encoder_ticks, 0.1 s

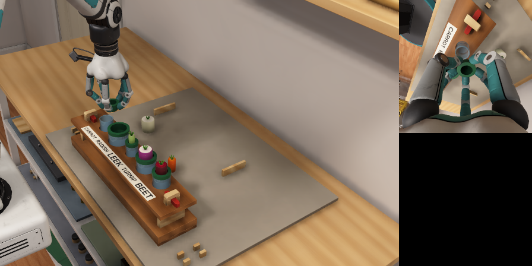R joints -35 24 108 0 48 54, 478 290 1033, 1 0 -100, 95 -33 1, 33, tips 0 -21 147, 24 -7 146, 16 21 147, -15 21 147, -23 -8 146. Torso joints 754. Base. Camera 9 -740 1729, 49 65 -58, 82 -58 4
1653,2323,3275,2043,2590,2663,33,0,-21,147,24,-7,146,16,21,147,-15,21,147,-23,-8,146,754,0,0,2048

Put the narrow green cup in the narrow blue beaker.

1636,2329,3291,2047,2571,2677,18,0,-11,142,13,-4,141,7,10,141,-6,9,140,-11,-4,141,754,0,0,2048
